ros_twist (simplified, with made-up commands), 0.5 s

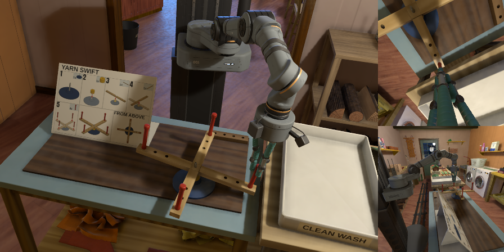R 681 152 132, -1 -6 -100, -100 -4 1, 16. Base. Camera 1429 -83 820, -81 3 -59, 0 100 6

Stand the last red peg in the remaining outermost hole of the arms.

twist: {linear: {x: -0.004, y: -0.014, z: 0.045}, angular: {x: 0.09, y: -0.03, z: 0.00}}
gripper: {position: 0.008}
cmd_vel: {linear: {x: 0.000, y: 0.000}, angular: {z: 0.000}}
